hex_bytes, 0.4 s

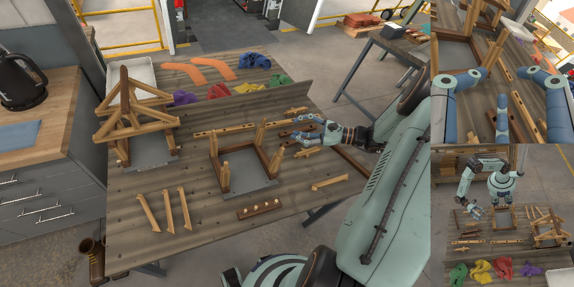R 309 568 496, -87 28 40, 42 -1 91, 52, tips 0 -34 146, 29 17 147, -29 17 146. Base. Head -17 53. Camera 1526, 0 80 61, 100 0 0

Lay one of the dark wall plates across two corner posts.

5C4971888BF93AD649A25800800800800800800800800800800800800800800
